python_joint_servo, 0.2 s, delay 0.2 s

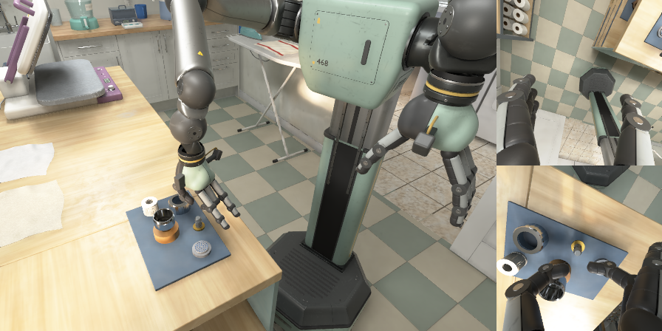R joints 107 14 -126 85 -59 19 60, 580 -101 84, -1 -1 -100, -20 98 0, 24, tips 0 -23 128, 23 102 130, 0 19 130, -23 102 130. L joints -27 137 38 113 -72 37 -124, 472 309 323, 0 0 -100, 0 -100 0, 126, tips 0 76 145, 23 -74 147, 0 -74 147, -23 -74 147. Torso joints 825. Base. Camera 911 363 619, -60 -54 -59, -67 74 1
right.servo_j([1.862, 0.243, -2.207, 1.488, -1.035, 0.327, 1.044])
right.gripper.move(0.024)
right.move_thumb(0.000, -0.023, 0.128)
right.move_index(0.023, 0.102, 0.130)
right.move_middle(0.000, 0.019, 0.130)
right.move_ring(-0.023, 0.102, 0.130)
left.servo_j([-0.465, 2.394, 0.660, 1.975, -1.260, 0.654, -2.172])
left.gripper.move(0.126)
left.move_thumb(0.000, 0.076, 0.145)
left.move_index(0.023, -0.074, 0.147)
left.move_middle(0.000, -0.074, 0.147)
left.move_ring(-0.023, -0.074, 0.147)
torso.move(0.825)
base.move(0.000, 0.000, 0.000)

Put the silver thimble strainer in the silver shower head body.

right.servo_j([1.837, 0.235, -2.216, 1.474, -1.021, 0.309, 1.031])
right.gripper.move(0.027)
right.move_index(0.023, 0.103, 0.129)
right.move_middle(0.000, 0.022, 0.131)
right.move_ring(-0.023, 0.103, 0.129)
